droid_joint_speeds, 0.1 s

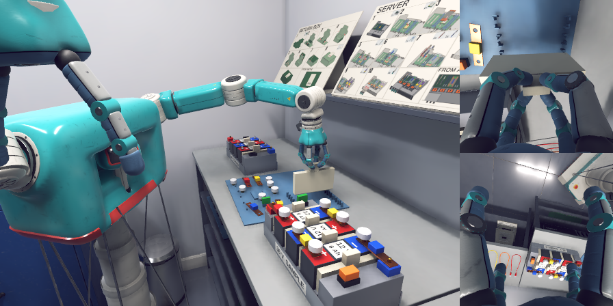R joints 122 88 -87 89 -61 115 121, 388 -418 1275, -1 0 -100, 0 100 0, 126, tips 0 -73 123, 72 0 123, 0 72 123, -72 0 123. L joints 95 41 -90 55 -79 81 103, 622 254 1012, 9 6 -99, 31 95 8, 17, tips 0 14 122, 15 0 122, 0 -16 122, -16 0 122. Torso joints 461. Base. Camera 587 -578 1341, -27 91 -32, 96 26 -7

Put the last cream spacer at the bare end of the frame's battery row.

[0.00, 0.00, 0.00, 0.00, 0.00, 0.00, 0.00, 0.00, 0.000, 0.000, 0.000, 0.000, 0.000, 0.000, 0.000, 0.000, 0.000, 0.000, 0.000, 0.000, 0.01, 0.83, 0.01, 0.97, -0.02, -0.02, 0.15, 0.98, 0.000, 0.000, 0.000, 0.000, 0.000, 0.000, 0.000, 0.000, 0.000, 0.000, 0.000, 0.000, 0.000, 0.000, 0.000, 0.00]
